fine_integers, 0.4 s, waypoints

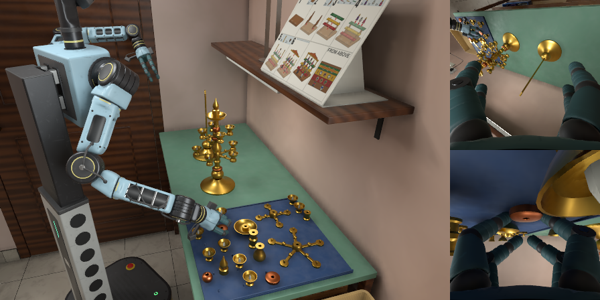R 251 -493 35, 73 -8 -68, 11 99 1, 36, tips 18 -24 131, 19 27 131, -19 11 127, -19 -11 127. L 460 202 420, -2 -59 -81, 56 66 -50, 112, tips 19 66 131, 19 -66 131, -19 -66 131, -19 66 131. Base. Camera -369 -1130 782, 63 63 -45, 71 -71 -1
25126,-49296,3459,1339,23108,-476,3561,1828,-2435,13059,1857,2746,13100,-1857,1073,12725,-1857,-1083,12723,45978,20205,41995,8352,27095,-8948,11170,1859,6611,13104,1857,-6609,13103,-1857,-6609,13104,-1857,6614,13101,0,0,0

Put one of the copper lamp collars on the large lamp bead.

25776,-49009,6930,1286,23163,-494,2019,1828,-1235,12759,1857,548,12501,-1857,638,12615,-1857,-683,12523,46021,19946,42042,8357,27111,-8921,11170,1859,6611,13104,1857,-6609,13103,-1857,-6609,13104,-1857,6614,13101,-10,-8,-2
